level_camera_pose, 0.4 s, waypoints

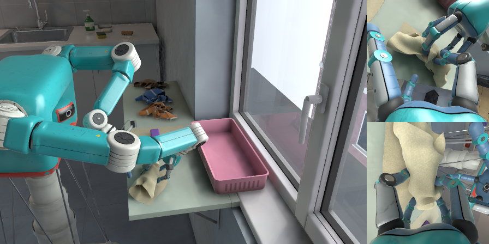R -119 716 994, -73 68 7, -41 -52 75, 63, tips 0 -49 123, 24 0 123, 0 27 123, -44 0 123. L -166 689 999, 66 75 -7, 75 -66 -9, 66, tips 0 40 123, 96 0 109, 0 -40 123, -96 0 109. Base. Camera 768, 0 47 88, 100 1 0
R470679499427568507459448575063t500500500i500500500m500500500r500500500 L458672500566575493575434491066t500500500i500500500m500500500r500500500 B500500500

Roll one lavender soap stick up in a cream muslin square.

R470679499427568507459448575048t500516498i480500491m500478491r522500496 L460673500565576493575435492066t500501499
